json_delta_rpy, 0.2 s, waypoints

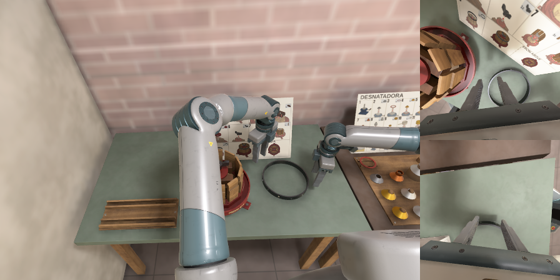R 561 -276 61, 0 0 -100, -92 39 0, 64. L 649 -40 153, -1 0 -100, 58 -81 -1, 43. Base. Camera 30 228 925, 70 -7 -71, -15 -99 -5

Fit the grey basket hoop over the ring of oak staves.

{"right": {"position": {"x": -0.2, "y": 0.5, "z": -0.2}, "rotation": {"roll": 0.3, "pitch": -0.3, "yaw": -0.7}}, "left": {"position": {"x": 3.3, "y": -15.0, "z": -83.4}, "rotation": {"roll": 0.0, "pitch": -0.2, "yaw": 31.0}}, "base": {"forward": 0.2, "left": -0.1, "turn_left": 0.0}}
